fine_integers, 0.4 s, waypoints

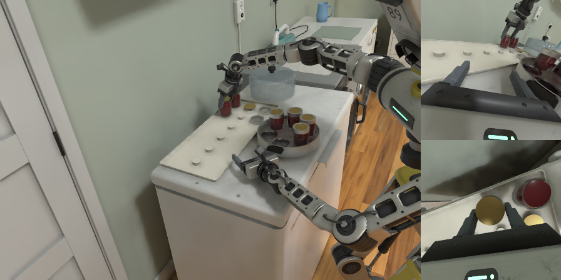R 528 -632 921, 28 -24 -93, -65 -76 0, 59. L 477 -261 896, 37 -93 -9, -93 -37 0, 90. Base. Camera 566 759 1619, 3 -84 -54, -99 3 -10
52815,-63197,92124,27763,-10309,5362,5886,47723,-26144,89643,15613,-10577,14240,8958,0,0,0

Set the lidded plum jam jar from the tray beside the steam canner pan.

50805,-49661,95432,29573,-5966,5716,4775,47706,-26122,89678,15605,-10575,14247,8958,-3,2,2
